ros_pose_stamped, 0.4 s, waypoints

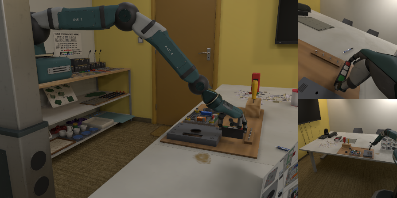R 360 -683 74, 37 -5 -93, -8 -100 2, 50, tips 15 2 125, 15 91 126, 6 44 69. Base. Camera -629 -757 416, 89 39 -22, 40 -92 -1
pose: {position: {x: 0.3596, y: -0.6828, z: 0.0745}, orientation: {x: 0.981, y: -0.037, z: 0.189, w: 0.016}}
gripper: {position: 0.0502}
thumb: {thumb_x: 0.0155, thumb_y: 0.0023, thumb_z: 0.1249}
index: {index_x: 0.0153, index_y: 0.0915, index_z: 0.1257}
middle: {middle_x: 0.0064, middle_y: 0.0436, middle_z: 0.0687}
base: {forward: 0.0000, left: 0.0000, turn_left: 0.000}

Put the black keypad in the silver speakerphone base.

pose: {position: {x: 0.3747, y: -0.6040, z: 0.1214}, orientation: {x: 0.982, y: -0.006, z: 0.186, w: 0.006}}
gripper: {position: 0.0352}
thumb: {thumb_x: 0.0154, thumb_y: 0.0233, thumb_z: 0.1239}
index: {index_x: 0.0164, index_y: 0.0707, index_z: 0.1257}
middle: {middle_x: 0.0064, middle_y: 0.0437, middle_z: 0.0649}
